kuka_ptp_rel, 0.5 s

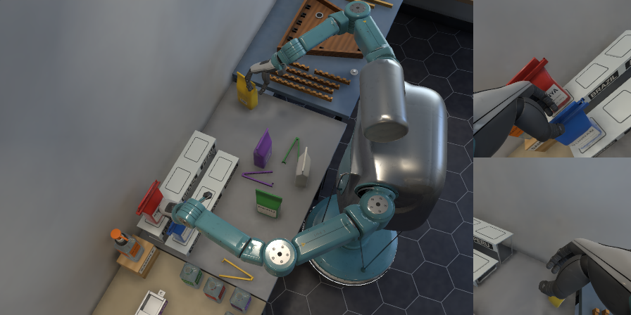R joints 73 71 -70 122 54 -56 82, 509 -252 211, 12 43 -89, 97 -26 0, 27, tips 16 25 124, 21 68 126, 4 68 126. L joints 96 43 -87 65 84 -55 9, 669 306 223, 0 -2 -100, -97 25 0, 27, tips 15 -25 124, 21 -68 126, 4 -68 126. Torso joints 315. Base. Camera 275 738 1641, 15 -43 -89, -97 -21 -6

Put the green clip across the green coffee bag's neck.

R: PTP_REL {A1 0.06, A2 -0.03, A3 0.03, A4 0.09, A5 -0.01, A6 -0.13, A7 0.06}
R: GRIP(27.7)
L: PTP_REL {A1 6.51, A2 2.08, A3 0.08, A4 3.71, A5 1.73, A6 -6.25, A7 1.58}
L: GRIP(27.6)
